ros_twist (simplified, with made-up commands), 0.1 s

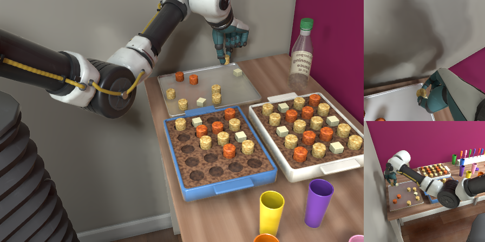R 673 -243 53, 0 0 -100, 100 1 0, 8, tips 15 30 124, 15 63 125, 7 44 67, -10 41 59, -21 40 54. Base. Camera -72 -613 487, 64 46 -61, 53 -84 -8

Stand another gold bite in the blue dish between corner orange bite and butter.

twist: {linear: {x: -0.184, y: -0.068, z: 0.071}, angular: {x: 0.01, y: 0.00, z: -0.04}}
gripper: {position: 0.000}
thumb: {thumb_x: 0.000, thumb_y: 0.000, thumb_z: 0.000}
index: {index_x: 0.000, index_y: 0.000, index_z: 0.000}
middle: {middle_x: 0.000, middle_y: 0.001, middle_z: -0.016}
ring: {ring_x: 0.000, ring_y: 0.000, ring_z: 0.000}
little: {little_x: 0.000, little_y: 0.000, little_z: 0.000}
cmd_vel: {linear: {x: 0.000, y: 0.000}, angular: {z: 0.00}}
